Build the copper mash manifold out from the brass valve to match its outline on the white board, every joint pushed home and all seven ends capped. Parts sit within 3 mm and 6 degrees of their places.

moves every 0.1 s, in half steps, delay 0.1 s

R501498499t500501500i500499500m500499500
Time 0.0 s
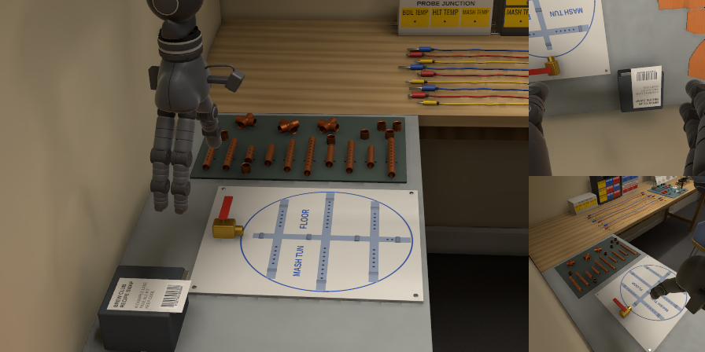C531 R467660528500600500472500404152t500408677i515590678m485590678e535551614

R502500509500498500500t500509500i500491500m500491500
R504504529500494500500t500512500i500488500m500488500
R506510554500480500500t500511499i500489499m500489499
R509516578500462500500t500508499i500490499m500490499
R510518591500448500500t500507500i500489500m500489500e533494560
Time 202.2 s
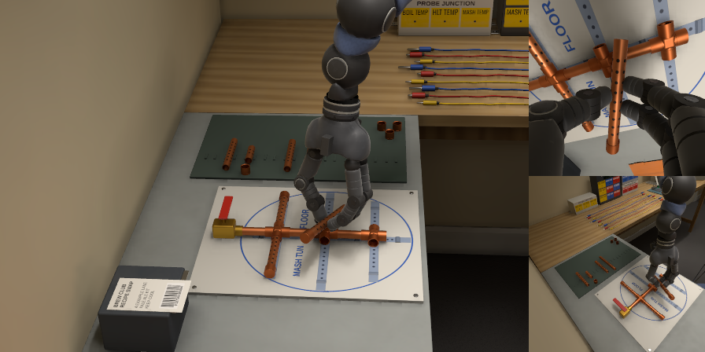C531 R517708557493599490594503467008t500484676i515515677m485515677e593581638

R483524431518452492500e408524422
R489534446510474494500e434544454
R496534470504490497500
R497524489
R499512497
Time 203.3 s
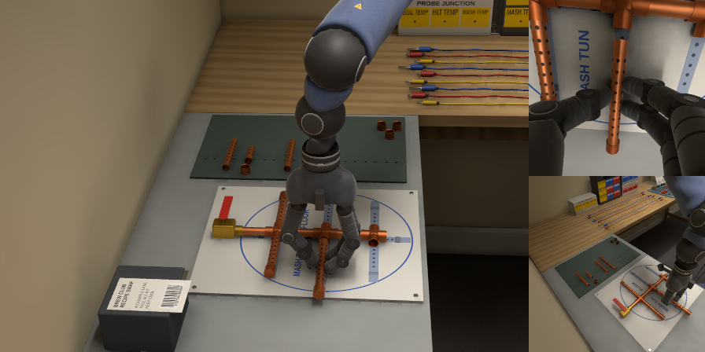C531 R514717546499600498600501490008t500484676i515515677m485515677e578587626

R502506505496502500500
R501504507
R502500505
R501498503
R501496503
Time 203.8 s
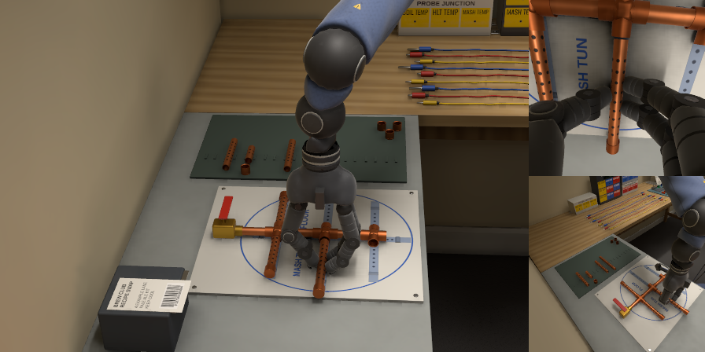C531 R514718548499600495599500489008t500484676i515515677m485515677e580589629

R501498503
R501498503
R501498503
R503496504
hold
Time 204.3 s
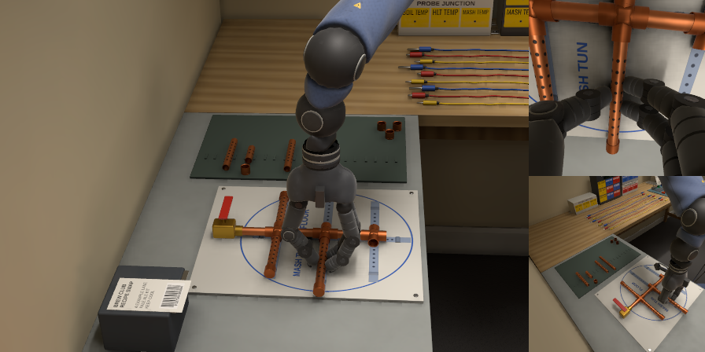C531 R515718549499600495599500489008t500484676i515515677m485515677e580589630

hold
R500498500
hold
Rt500511496i500491497m500491497
Rt500502499i500498499m500498499
R500496500t500499500i500501500m500501500
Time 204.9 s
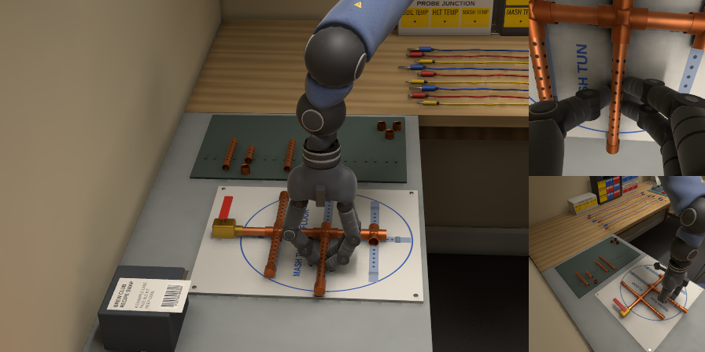C531 R515718549499600495599500489009t500483676i515515677m485515677e580589630

R500494500t500498500i500502500m500502500
R501492498t500497500i500503500m500504500
R501488498t500495500i500505500m500506500
R499484497500496500500t500486500i500514500m500514500
R499474497502484501500t500479500i500521500m500521500
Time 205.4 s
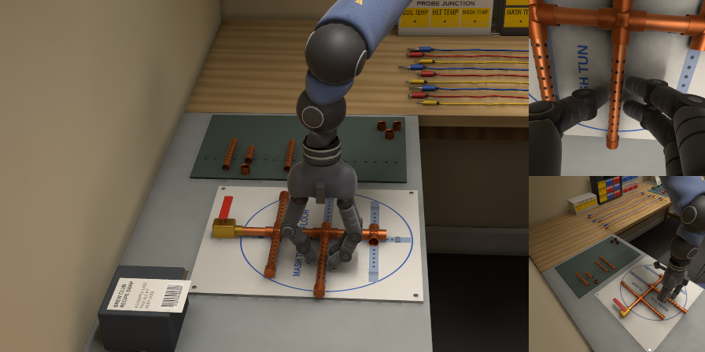C531 R515716550499600495600500490023t500476677i515522678m485522678e581587630

R500470496504468500500t500474500i500527500m500526500
R500476496506446501500t500473500i500528500m500528500e499464477
R500486496506428501500t500473500i500528500m500528500e497464473
R501492498504420500500t500474500i500528500m500528500e497466473
R499492497504420500500t500472500i500528500m500523500e497468473
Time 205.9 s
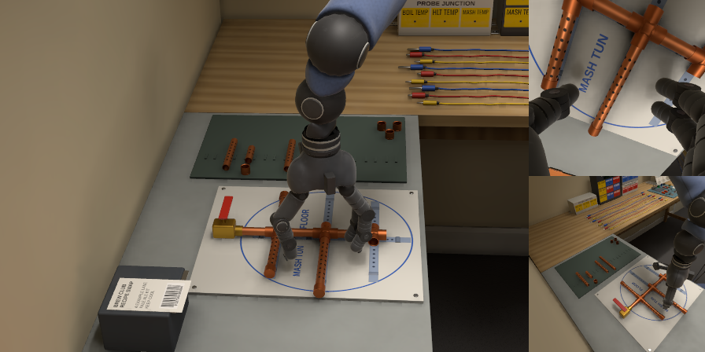C531 R515711550500600500589500546113t500432677i515567678m485567678e581578624

R501496498504420500500t500471499i500528500m500523501e497470473
R500496496504420500500t500474495i500527494m500524496
R501500498505420498500t500481493i500521492m500525492
R499502497505424498500t500488493
R499504497505432498500t500495497
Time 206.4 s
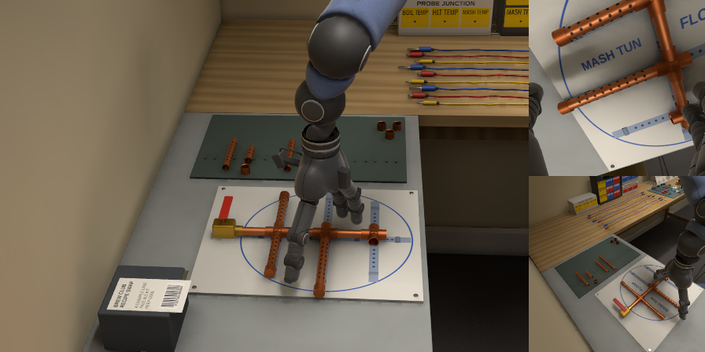C531 R515711549500600503543497590152t500400671i515600672m485599673e580570616

R499502497504442497500t500497498e493482476
R501502498504460497500t500498499
R501502498501476498500
R501500498500490500500
hold
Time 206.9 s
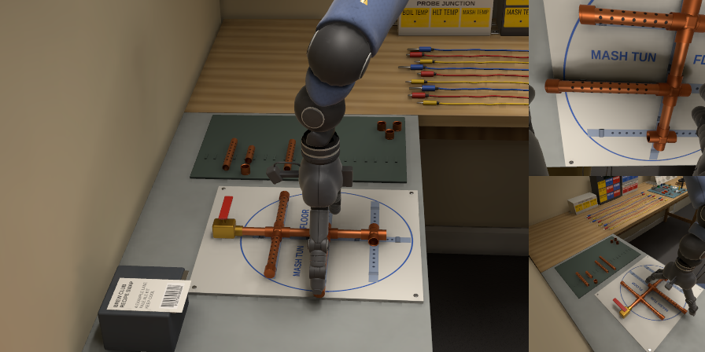C531 R515712550500600505511495599152t500396669i515602671m485602671e579567612

hold
R500498496
hold
hold
R500504496
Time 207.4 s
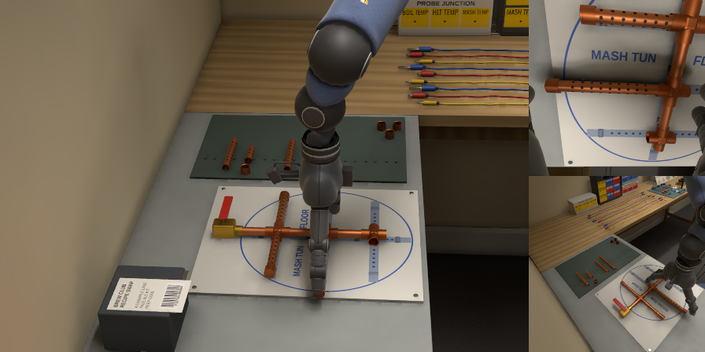C531 R515712550500600505511495599152t500396669i515602671m485602671e579567612

R499510493501500498500
R499520493
R500526496
R501524498
R501516498
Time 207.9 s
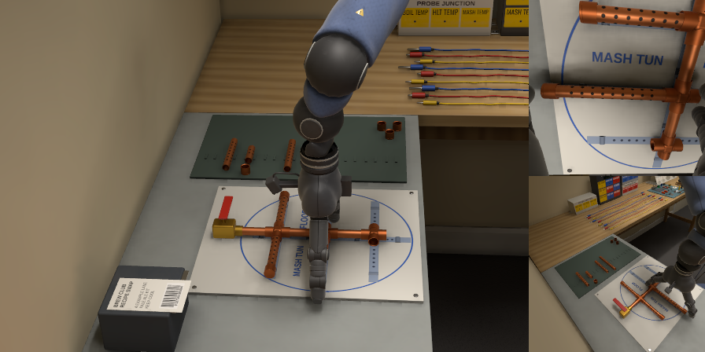C531 R514718549501600506511494599152t500396669i515602671m485602671e576571612

hold
R502502496
hold
hold
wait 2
R499496497t500506504i500494504m500494504
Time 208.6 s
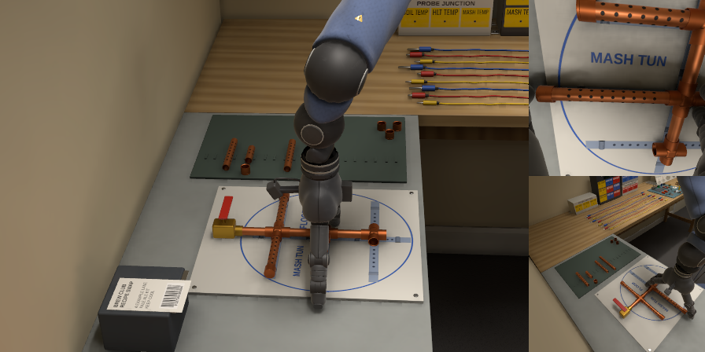C531 R515719549501600506511494599152t500396669i515603671m485603671e575572611

R501494498t500512507i500488507m500488507
R500492500t500512507i500488507m500488507
R502494501t500506503i500496502m500487505
R501496503i500496501m500496501
R501496503t500514505i500489504m500490503
